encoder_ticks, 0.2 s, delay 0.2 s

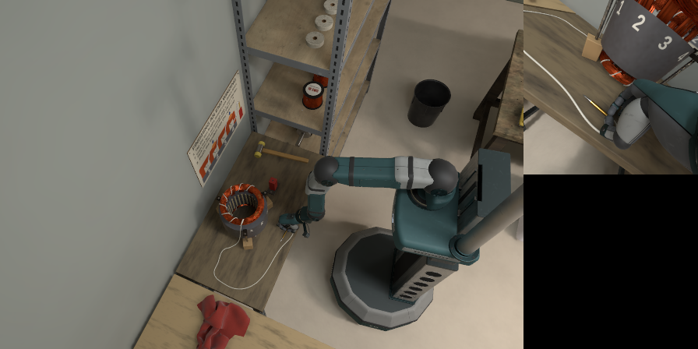R joints -6 90 93 -41 17, 537 73 755, 2 17 -98, 99 -13 0, 0, tips 18 35 105, 19 51 107, 6 43 70. Torso joints 867. Base. Camera 376 693 2517, 17 -44 -88, -97 -25 -6
1982,3072,3102,1585,2236,0,18,35,105,19,51,107,6,43,70,867,0,0,2048

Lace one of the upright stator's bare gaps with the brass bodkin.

1982,3061,3115,1584,2237,0,18,36,105,19,49,106,6,43,67,867,0,0,2048
